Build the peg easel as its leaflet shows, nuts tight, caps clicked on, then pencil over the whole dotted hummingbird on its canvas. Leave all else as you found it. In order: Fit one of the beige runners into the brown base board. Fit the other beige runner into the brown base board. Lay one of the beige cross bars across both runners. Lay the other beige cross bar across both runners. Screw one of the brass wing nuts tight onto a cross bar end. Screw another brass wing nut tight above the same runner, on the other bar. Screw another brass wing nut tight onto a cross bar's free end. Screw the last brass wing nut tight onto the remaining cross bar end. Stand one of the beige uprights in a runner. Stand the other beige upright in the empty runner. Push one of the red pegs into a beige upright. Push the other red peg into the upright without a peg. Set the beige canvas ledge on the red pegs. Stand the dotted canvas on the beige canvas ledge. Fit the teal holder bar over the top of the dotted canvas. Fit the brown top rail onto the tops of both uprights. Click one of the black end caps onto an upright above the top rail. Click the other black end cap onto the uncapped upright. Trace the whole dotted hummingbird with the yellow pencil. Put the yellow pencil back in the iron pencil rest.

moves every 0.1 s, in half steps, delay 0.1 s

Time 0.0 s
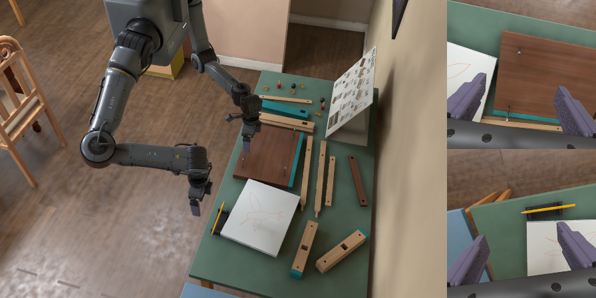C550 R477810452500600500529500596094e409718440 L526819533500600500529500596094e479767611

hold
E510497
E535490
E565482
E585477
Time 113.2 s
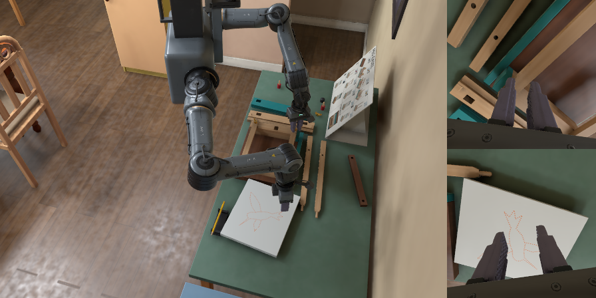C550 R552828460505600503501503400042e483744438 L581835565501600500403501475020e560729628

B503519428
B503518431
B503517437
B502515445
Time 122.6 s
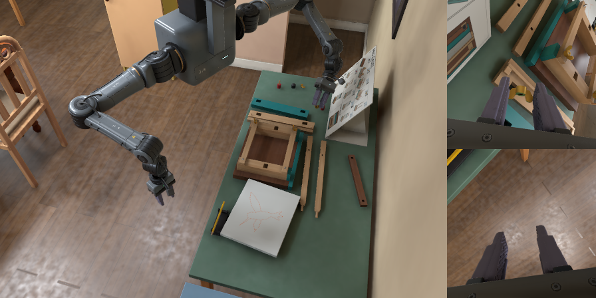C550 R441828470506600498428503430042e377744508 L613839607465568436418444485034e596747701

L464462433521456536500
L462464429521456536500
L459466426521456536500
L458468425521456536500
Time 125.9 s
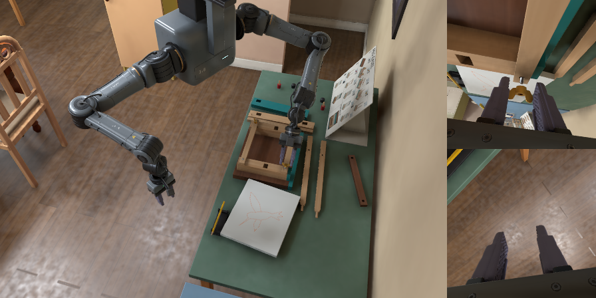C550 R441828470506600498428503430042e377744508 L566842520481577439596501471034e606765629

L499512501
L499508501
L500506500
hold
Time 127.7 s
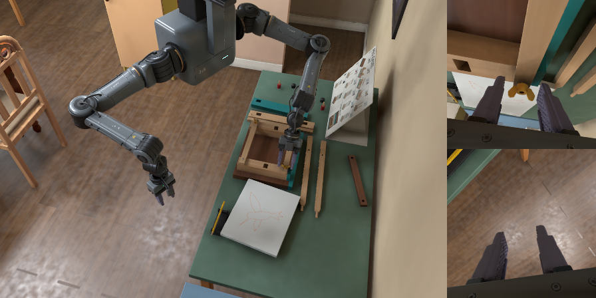C550 R441828470506600498428503430042e377744508 L565844518484586451596501471046e604763620

L498496490534500490500e462462415
L497494489534500490500
L497494489534500487500
L495496490534500487500
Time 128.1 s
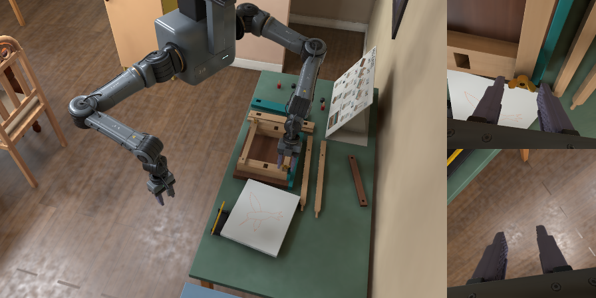C550 R441828470506600498428503430042e377744508 L565843516491596474596501471046e596756603

L497496492531500490500
L497496494528500491500e431474433
L498494496521500492500
L494496495513500495500e458484466
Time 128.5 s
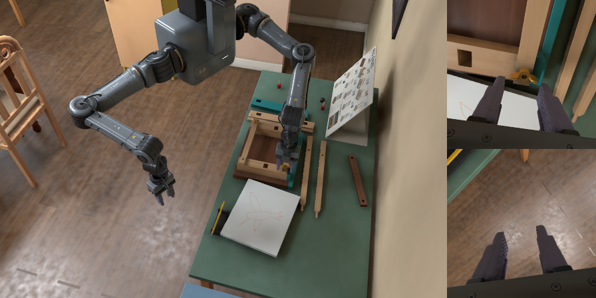C550 R441828470506600498428503430042e377744508 L564842514499600496596500471046e582750586

L476498497507500498500e468482473
L456500497e475480482
L448500512e494482495
L456502530e513484509
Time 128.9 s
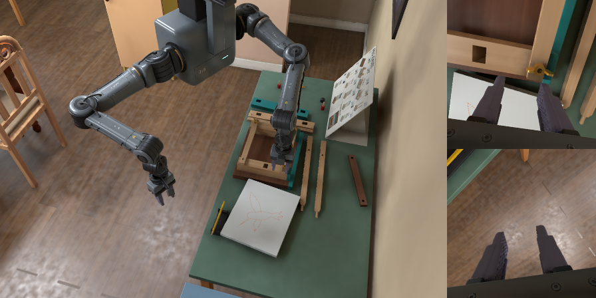C550 R441828470506600498428503430042e377744508 L557842514500600500596500471046e574746580

L482500543e530484520
L507500545
L516500545
L516500545
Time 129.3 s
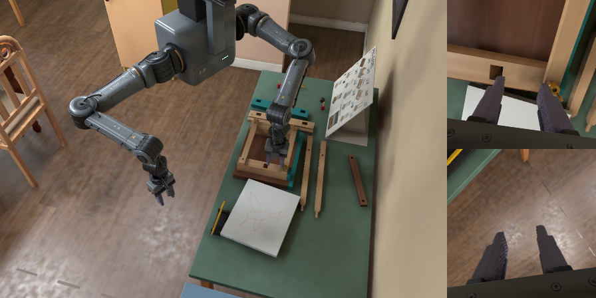C550 R441828470506600498428503430042e377745508 L554842522500600500596500471046e579743584

L522500532
L530500512
L538500489
L539500473
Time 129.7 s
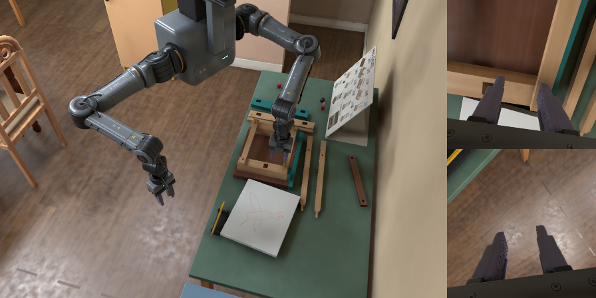C550 R441828470506600498428503430042e377745508 L560842528500600500596500471046e586743589

L520500464
L497500456
L484500452
L481500453
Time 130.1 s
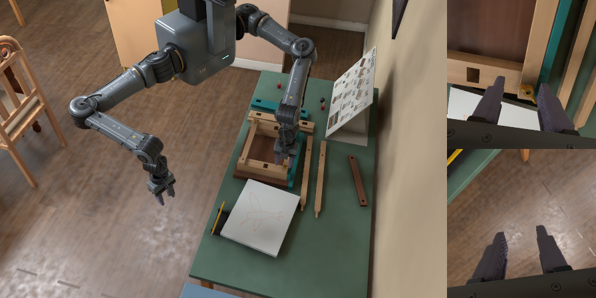C550 R441828470506600498428503430042e377745508 L563842520500600501596500471046e581744585

L478500468
L470500488
L461500510e497492497
L459502527
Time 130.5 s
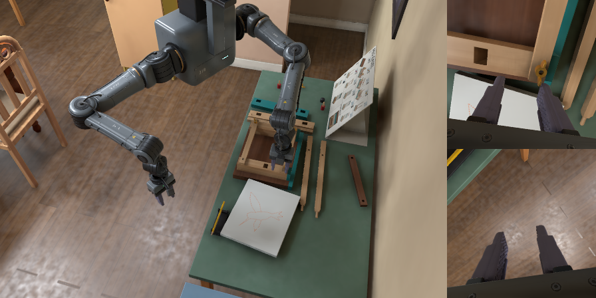C550 R441828470506600498428503430042e377745508 L557842514500600500596500471046e574745580

L479502538
L504502545
L517500546
L517500546
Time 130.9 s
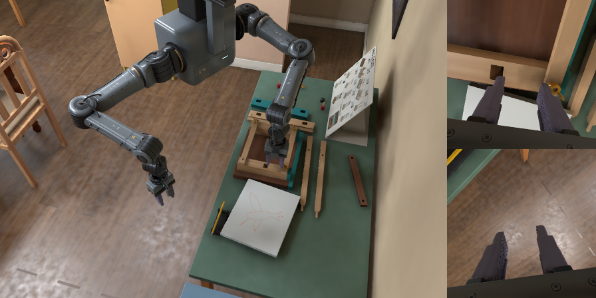C550 R441828470506600498428503430042e377744508 L554842523500600500596500471046e579744584

L524500530
L531500510
L539500490
L540500475
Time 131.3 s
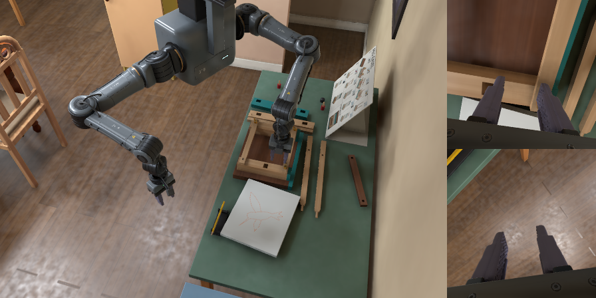C550 R441828470506600498428503430042e377744508 L560842528500600500596500471046e586743589

L520500464
L494500456
L481500453
L481498453
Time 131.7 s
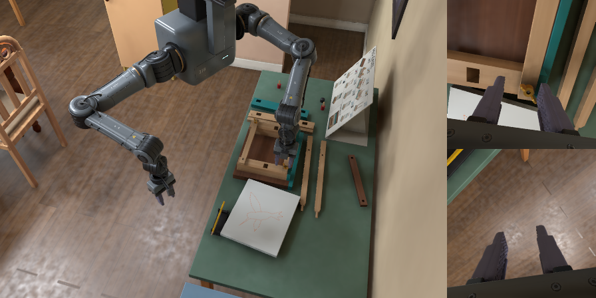C550 R441828470506600498428503430042e377744508 L562842520500600501596500471046e581744585

L478500468
L471502490
L462500511
L460500525e512492508
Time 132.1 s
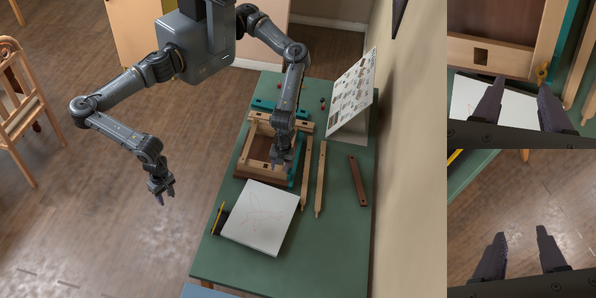C550 R441828470506600498428503430042e377744508 L557842515500600501596500471046e574745580

L479500538
L503500544
L516502548
L519502547
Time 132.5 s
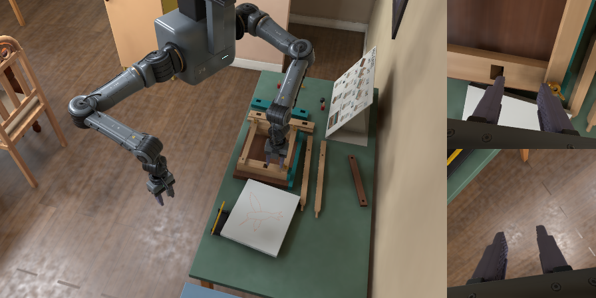C550 R441828470506600498428503430042e377744508 L554842522500600500596500471046e579744584

L524500530
L530500509
L538500489
L540500475
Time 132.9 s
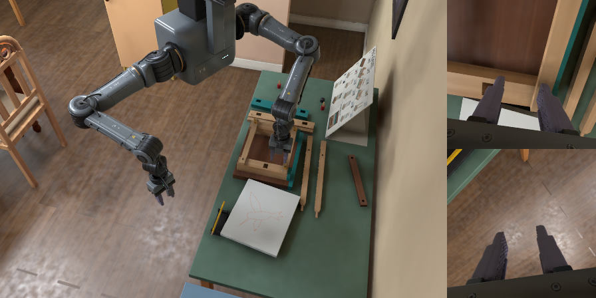C550 R441828470506600498428503430042e377744508 L559842528500600500596500471046e586744589

L520500464
L499500460
L500500470
L515502481
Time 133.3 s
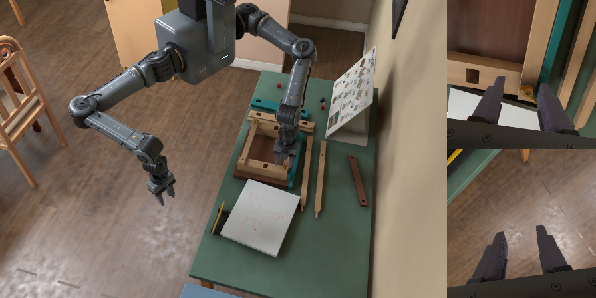C550 R441828470506600498428503430042e377744508 L563842521500600501596501471046e582744586

L517502494
hold
hold
L499500499500500500460
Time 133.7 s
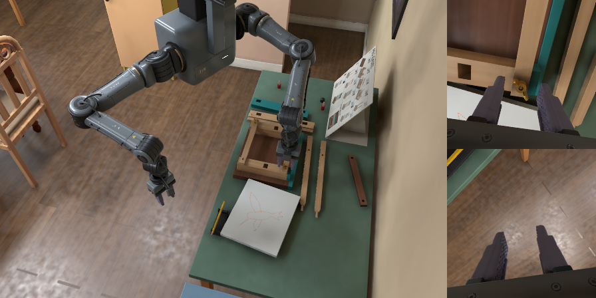C550 R441828470506600498428503430042e377744508 L565843519500600500596500471046e580745585

L500498500500500500460
L500500500500500500460
L500500500500500500460
L499500501500500500471
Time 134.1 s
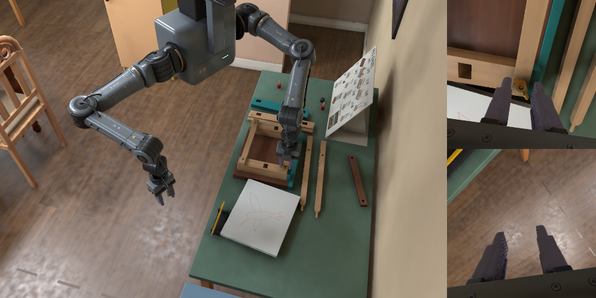C550 R441828470506600498428503430042e377744508 L565843519500600500596500471022e580745585

L500500500
hold
hold
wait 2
L500500500500544500500e494482497
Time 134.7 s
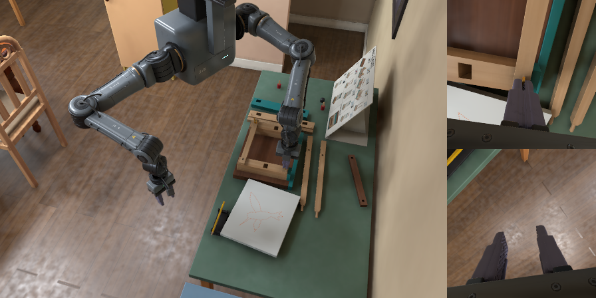C550 R441828470506600498428503430042e377744508 L565843519500600500596500471002e580745585

L500500500500586500500
L500500500500600500500
L500500500499602501500
L499500501499602501500e487468493
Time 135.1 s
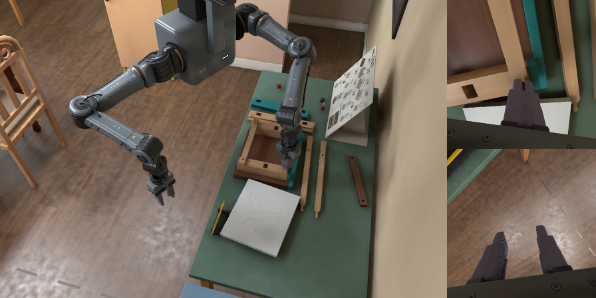C550 R441828470506600498428503430042e377744508 L565843519500600501569500428002e579740584

L499500501499602501500
L499500501499602501500
L499500501499602501500e496490499
L499500501501602501500e500502500
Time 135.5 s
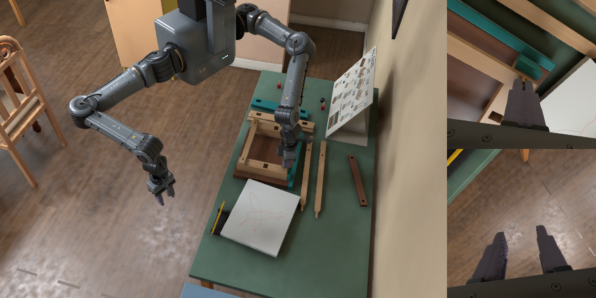C550 R441828470506600498428503430042e377744508 L565843519501600500499500400002e576734582

L499500501501602501500e500504500
L499502501501604501500e499500499
L499502501501604501500e499498499
L499502501501606501500e499498499
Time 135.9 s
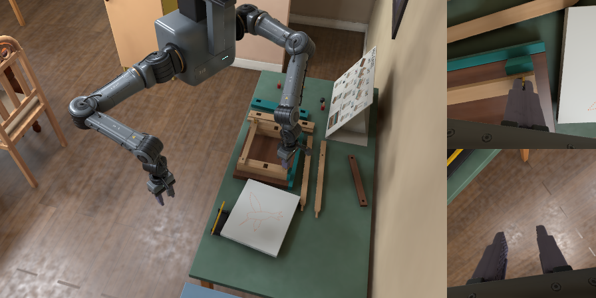C550 R441828470506600498428503430042e377745508 L565843519501600500430500429002e576734582

L499502501501602501500e500502500
L499502501501578501500
L500500500500484500500e500498500
hold
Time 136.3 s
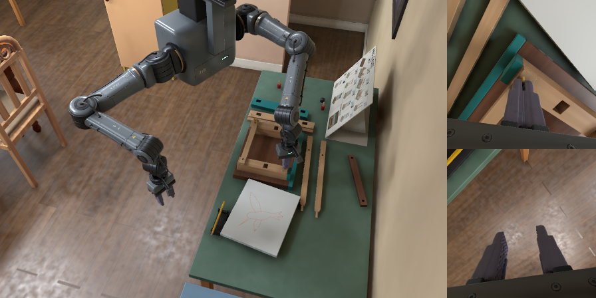C550 R441828470506600498428503430042e377745508 L565843519500600500401500487002e576734582

hold
hold
hold
L500500500500494500518
hold
